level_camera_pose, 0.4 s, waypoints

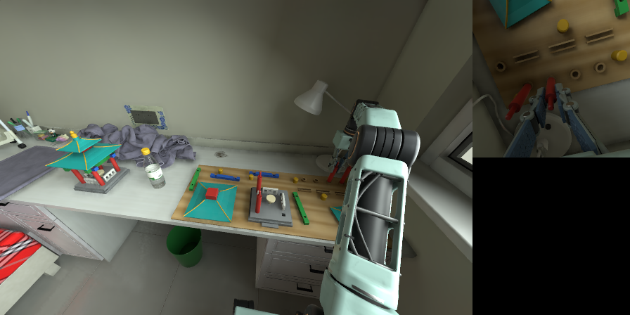R 468 483 568, -1 100 -1, -99 -1 15, 18. Base. Camera 589, 0 59 80, 100 0 0
R617621392499600499401499515018 B500500500

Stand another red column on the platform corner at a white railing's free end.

R614608390500600499401500515000
